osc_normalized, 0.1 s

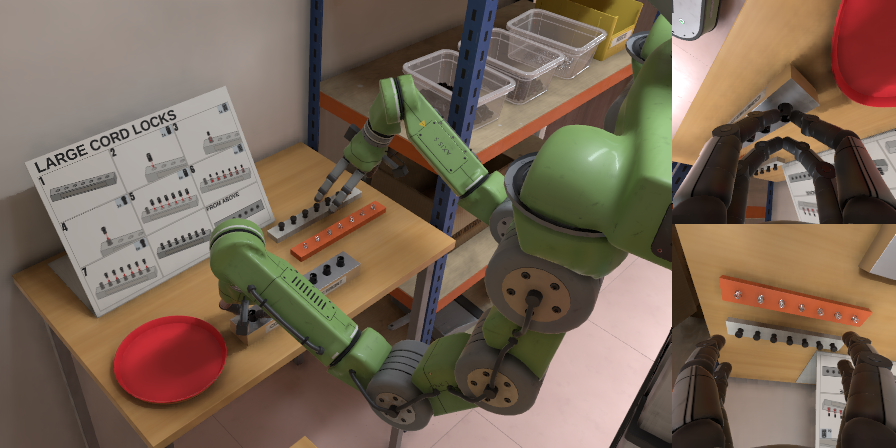R 591 -187 105, 39 2 -92, -6 100 0, 126, tips 18 -74 147, 18 74 147, -18 74 147, -18 -74 147. L 553 150 55, 24 -38 -89, 84 54 0, 8, tips 18 13 146, 18 -11 146, -18 -7 146, -18 4 147. Base. Camera -24 780 943, 42 -64 -64, -81 -58 4

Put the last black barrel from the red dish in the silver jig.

[0.005, 0.035, -0.003, -0.002, 0.028, 0.028, -0.87, 0.000, 0.037, 0.000, 0.000, -0.034, 0.000, 0.000, -0.034, 0.000, 0.000, 0.034, 0.000, 0.000, -0.001, -0.002, 0.000, 0.000, 0.000, 1.00, 0.001, 0.031, 0.012, -0.006, -0.041, 0.019, 0.000, -0.050, 0.028, 0.000, 0.050, 0.028, 0.000, 0.000, 0.000]
